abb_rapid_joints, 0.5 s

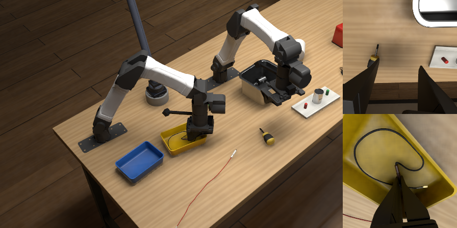R joints 51 31 89 60 93 3, 287 -28 17, 4 -3 -100, -75 66 -5, 6. L joints 2 23 74 82 91 -5, 396 297 132, 2 1 -100, 11 99 2, 75. Camera 1189 -595 1206, -62 34 -70, 54 84 -7
T_ROB_R: MoveAbsJ [51.2,30.9,89.0,59.9,92.9,2.6], vmax, fine, tool0;
T_ROB_R: g_MoveTo 5.9;
T_ROB_L: MoveAbsJ [1.6,23.5,73.6,81.9,90.9,-4.7], vmax, fine, tool0;
T_ROB_L: g_MoveTo 75.0;

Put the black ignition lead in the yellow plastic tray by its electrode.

T_ROB_R: g_MoveTo 18.9;
